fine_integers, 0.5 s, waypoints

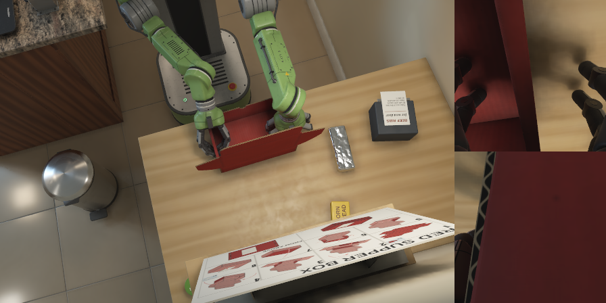R 665 -28 40, 71 -6 -70, 5 100 -4, 4, tips 18 -10 143, 18 10 140, -18 10 142, -18 -9 144. L 661 222 22, 2 8 -100, 12 99 8, 110, tips 18 58 147, 18 -68 147, -18 -58 147, -18 58 147. Base. Camera 1058 0 1253, -30 0 -95, 26 96 -8
66499,-2766,3970,399,23451,-700,389,1793,-975,14316,1842,1014,13984,-1842,1043,14214,-1842,-881,14351,66126,22196,2202,1867,31226,1294,11010,1789,5770,14674,1842,-6840,14671,-1842,-5827,14673,-1842,5752,14706,0,0,0

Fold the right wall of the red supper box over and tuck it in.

66477,-2437,1273,424,23558,-621,0,1878,-294,14028,1842,1480,14233,-1842,133,13920,-1842,434,13769,65998,22144,1228,1764,31259,1643,11262,1794,5776,14671,1842,-7051,14666,-1842,-5927,14673,-1842,5788,14701,5,-5,-3
